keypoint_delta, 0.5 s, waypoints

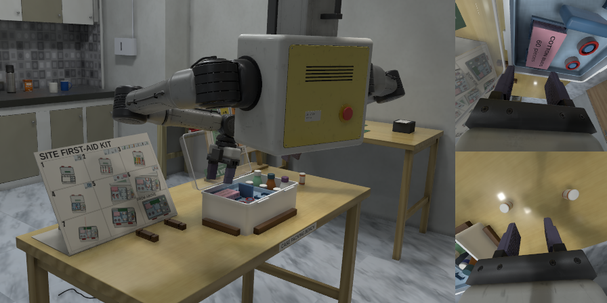R 265 444 1824, -13 97 22, 80 -3 60, 45. L -11 438 1473, -15 97 -19, 80 0 -60, 57. Base. Camera 588, 1 23 97, 100 -3 0

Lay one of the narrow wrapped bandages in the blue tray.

R583574492464454596478455573 L384424458511503512507503507 B500500500
